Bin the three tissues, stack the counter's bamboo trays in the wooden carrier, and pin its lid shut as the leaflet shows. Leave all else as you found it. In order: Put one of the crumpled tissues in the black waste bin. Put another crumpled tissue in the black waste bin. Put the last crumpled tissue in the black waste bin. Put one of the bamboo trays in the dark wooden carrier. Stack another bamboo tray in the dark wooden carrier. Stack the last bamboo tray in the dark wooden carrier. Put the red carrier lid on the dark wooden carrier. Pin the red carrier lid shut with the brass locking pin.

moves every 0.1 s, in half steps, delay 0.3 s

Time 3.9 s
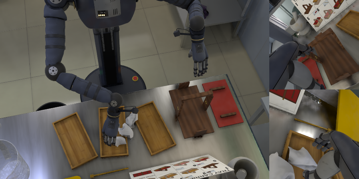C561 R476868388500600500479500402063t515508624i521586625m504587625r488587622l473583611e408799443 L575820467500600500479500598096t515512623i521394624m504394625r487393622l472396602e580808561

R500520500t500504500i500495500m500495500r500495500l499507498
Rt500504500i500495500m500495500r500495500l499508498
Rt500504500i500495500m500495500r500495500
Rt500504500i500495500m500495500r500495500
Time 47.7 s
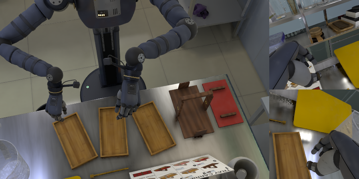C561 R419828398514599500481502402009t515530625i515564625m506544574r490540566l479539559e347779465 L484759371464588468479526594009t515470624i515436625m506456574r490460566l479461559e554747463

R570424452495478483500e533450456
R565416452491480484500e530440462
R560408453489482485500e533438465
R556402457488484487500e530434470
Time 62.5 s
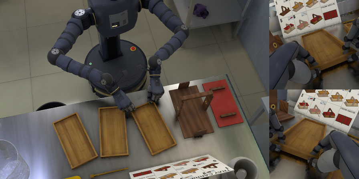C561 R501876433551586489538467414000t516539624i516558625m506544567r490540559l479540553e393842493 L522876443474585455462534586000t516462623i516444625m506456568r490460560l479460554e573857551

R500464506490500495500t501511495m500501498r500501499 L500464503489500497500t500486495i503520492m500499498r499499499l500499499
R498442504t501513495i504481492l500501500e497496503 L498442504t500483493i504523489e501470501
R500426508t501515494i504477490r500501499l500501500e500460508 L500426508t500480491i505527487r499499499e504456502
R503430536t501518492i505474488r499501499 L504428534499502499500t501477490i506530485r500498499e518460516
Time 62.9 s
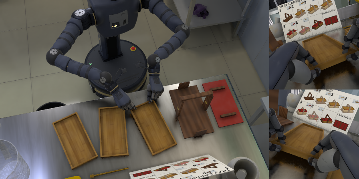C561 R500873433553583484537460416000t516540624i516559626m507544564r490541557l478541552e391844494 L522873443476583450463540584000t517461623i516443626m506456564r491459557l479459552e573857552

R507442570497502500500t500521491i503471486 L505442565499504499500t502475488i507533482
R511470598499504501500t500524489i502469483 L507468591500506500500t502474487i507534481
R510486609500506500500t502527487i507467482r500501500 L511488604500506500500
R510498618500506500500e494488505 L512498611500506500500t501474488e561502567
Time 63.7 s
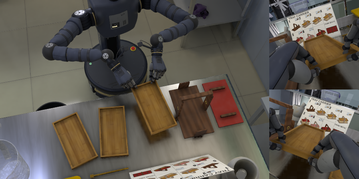C561 R502855458553582479533457416000t517540623i516558626m507545562r490543556l478542551e388835497 L525855467475581448467544584000t517460623i516443626m506455563r490457556l478458551e587849565

R517498614500506500500e558462493 L519498607501506499500e540500588
R538498598e583460490 L540498594500506500500e538504601
R563500575e604464489 L562500574e532508612
R581502548e608472494 L580502549501500501500
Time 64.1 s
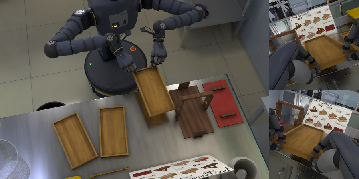C561 R504854483553581476529456415000t517540623i516558626m507545562r490543556l478542551e392830497 L527854491473581448471544585000t517460623i516443626m506455563r490457556l478458551e597849581

R588500528500498500500 L586500529501498501500
R588498517500496500500 L587500521500496500500
R587498515499496499500 L585500520
R583500517499496499500e583494511 L583500519499498499500
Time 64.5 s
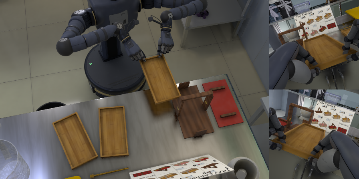C561 R516854500552582475528456414000t517540623i516558626m507545562r490543556l478542551e412822495 L539854507472581449472544585000t517460623i516443626m506455563r490457556l478458551e604850604

R577500516e573492515 L576498518500496500500
R560498513499498499500 L559498514
R539500507 L539500507
R518498502t501526487i507467481 L518500502
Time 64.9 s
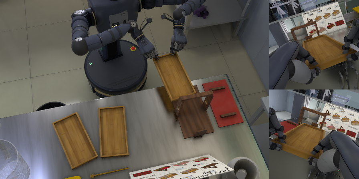C561 R535854503553582477530457415000t517540623i516558625m507545562r490543556l478542551e431821496 L557854511473581449471544585000t517460623i516443626m506455563r490457556l478458551e605852622

L504498502
hold
Lt500475488i507534480
R499500499497500500500 L499500499499500499500
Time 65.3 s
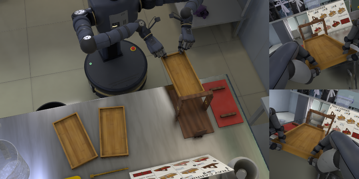C561 R545854505553582478531457415000t517540623i516558625m507545562r490543556l478542551e441821498 L567854513473582449469543585000t517460623i516443626m506455563r490457556l478458551e604853628

R501500489496500498500 L498500489496500498500
R498498477493500498500 L497498476493500498500
R493498469492500497500 L494498467492500497500
R493498466493502495500 L492500464494502497500
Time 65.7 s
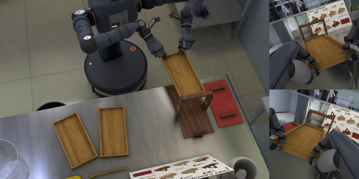C561 R544854505553582477531456415000t516540623i516558625m507545562r490543556l478542551e441821498 L567854513474582449469543585000t517460623i516443626m506455563r490457556l478458551e604853628

R500500467496504498500 L500500465496504498500
R511500468499506499500e507500502 L514498462497506500500
R528498469499508499500 L532498460499508499500
R540498466499512499500 L543498455499510499500
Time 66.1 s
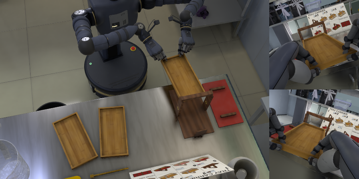C561 R544854499555579473529452417000t516540623i516558625m507545562r490543556l478542551e438823496 L566854507475580446471547583000t517460623i516443625m506455563r490457556l478458551e605853623

R542500454499512501500e529506506 L545500443497510500500e499498460
R540500437499510501500e531508507 L543500428497508500500e497496443
R535500425499508499500e524514503 L536500418497506500500
R529504422e517520498 L531506418499506499500
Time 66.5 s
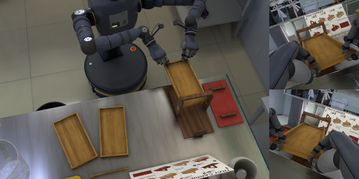C561 R549854492553579470524452416000t516541623i516558625m507545562r490543556l478542551e442823497 L572854498472580447476548585000t517461623i516443625m506455563r490457556l478458551e605854616

R523510425499502499500t501525488e513522496 L523512422
R517514430e513522496 L517514430
R512512445 L512512445
R509506462 L507508464
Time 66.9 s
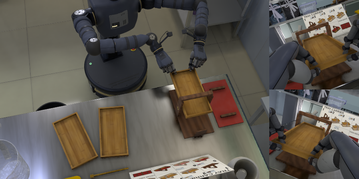C561 R557855476551580467520452414000t516541623i516558625m507545562r490543556l478542551e448826498 L580855482468580449481548586000t517461623i516443625m506455563r490457556l478458551e604854602

R504502483 L504502483
hold
hold
L499498501
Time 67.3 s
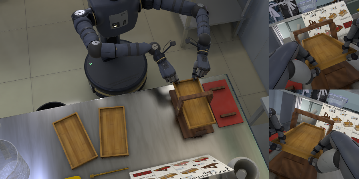C561 R560857465551580467519452414000t516540623i516558625m507545562r490543556l478542551e449830497 L583857470468580449481548586000t517461623i516443625m506455563r490457556l478458551e601855591

hold
hold
hold
hold
hold
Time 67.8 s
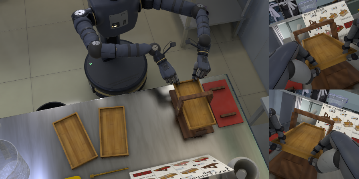C561 R560858463551579467519452414000t516540623i516558625m507545562r490543556l478542551e450831497 L584858469469580448481548586000t517461623i516443625m506455563r490457556l478458551e601855590

R499496501 L499496501
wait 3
R500508500500500500500 L500508500500500500500
R500520500503502500500 L501518499503500500500
R501534499504502499500 L501532499t499475488i507534480
R501542499503500500500e504518496 L500542500503502500500
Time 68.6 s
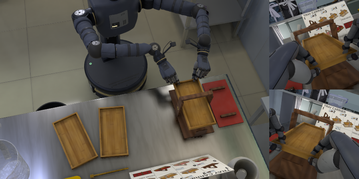C561 R560857463551579467519452414000t516540623i516558625m507545562r490543556l478542551e449831497 L583857469469580448481548586000t517461623i516443625m506455563r490457556l478458551e601855590

R500548500e502518496 L500548500
R500548503500500500500e502520496 L500548500500500500500
R499550501t500525489i507466481 L499548501500500500500
R499542501500500500500 L499542501
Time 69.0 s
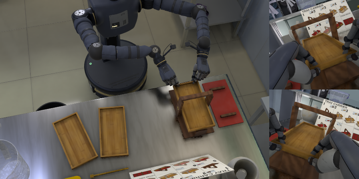C561 R560864463551580469519454413000t516540623i516558625m507545562r490543556l478542551e450834496 L584864469468581451482546587000t517461623i516443625m506455563r490457556l478458551e601857591

R500528500503500500500 L499528501503500500500
R500512500503500500500 L499514501
R499506501503500500500 L500504500503500500500
R499504501 L500504500
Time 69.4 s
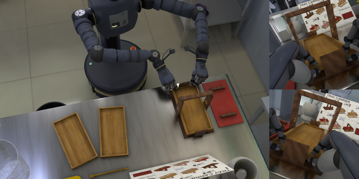C561 R560874463551581469519455413000t516540623i516558625m507545562r490543556l478542551e451839495 L584874469468581452482545587000t516461623i516443625m506455563r490457556l478458551e601861591

R500504500501500501500 L499504499503500500500
R500504500501500501500
L499500501
L499500501500500500500
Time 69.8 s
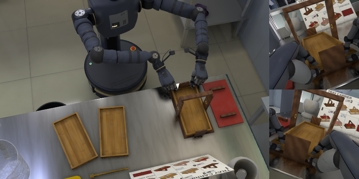C561 R560877464550582471519458411000t516540624i516557625m507545562r490543556l478542551e451840495 L584877469467582454481542589000t516461623i516443625m506455563r490457556l478458551e601862591

R500502500500500500500
L500500500
Rt500519492i505473487 L500500500500500500500t499481492i505527486
R500502500500500500500t500507498i502490497 Lt500493498i502510497
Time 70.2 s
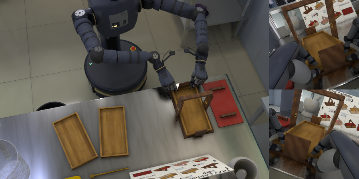C561 R560877464550582472519458411000t516540623i516558625m507545562r490543556l478542551e451840495 L584877469467583455481541589000t516461623i516444625m506455563r490457556l478458551e601862591

Rt500499500i500501500 Lt500501500i500499500
Rt500497500i500502500 Lt500502500i499498500
Rt499496500i499502499 Lt499503500i499497500
Rt499494500i499502499 Lt500505500i500497499
Rt499490501i499504499m500499505r500498503l501498502 Lt499508501i499495499m500502503r500502504l501502502
Rt498487502i499504500m500499504r500499503l500499503 L500502500t499510501m500501503r500501503l501503503
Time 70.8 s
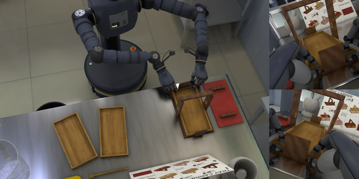C561 R560877463550582473519459411000t516540623i516561626m507545562r490543556l478542551e451840495 L584877469467583455481541589000t516462623i516440626m506455563r490457556l478458551e601862590

Rt498486502i500502500m500499508r500498507l501498505 Lt498510502i499498500m500501507r500502507l500502506
Rt498486502i500499500m500500505r500500504l500499503 Lt498511502m500500504r500500504l500501504
Rt497486502r500500504l501498503 Lt498510502r500500504
Rt497487503m500500502r500500502l501499503 Lt498511502m500501504r500500502l501500502
